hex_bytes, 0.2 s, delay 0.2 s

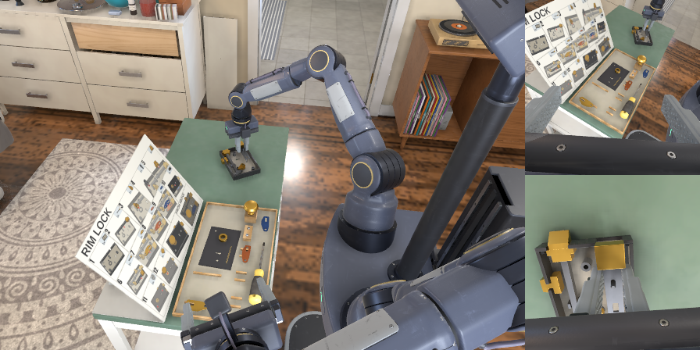R -53 910 1092, 1 100 0, 91 -1 41, 19. L -44 557 296, -22 50 84, 94 -11 32, 110. Base. Camera 948, 2 69 72, 100 -3 0

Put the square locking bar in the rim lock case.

7F98007FC800800800FFF800800800800800800000800800800
